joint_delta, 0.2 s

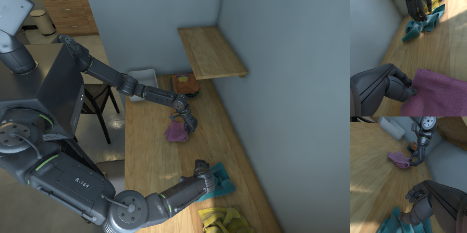R joints 66 37 -95 62 120 -44 -70, 569 -181 72, 0 0 -100, 28 96 0, 34, tips 13 16 104, 18 63 105, 3 63 105, -10 63 102, -23 64 92. L joints 35 11 -38 66 35 -63 -13, 576 73 41, -12 10 -99, -76 63 16, 0, tips 17 -31 105, 19 -46 107, 5 -41 105, -11 -38 102, -23 -40 92. Torso joints 811. Base. Camera 417 -461 864, 9 62 -78, 99 -13 2

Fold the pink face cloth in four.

R500500500500500500500499t500501500i500499500m500500499r500500500l500500500 L523477496442504514484499t501465480i497524489m500508495r501500500 B500500500
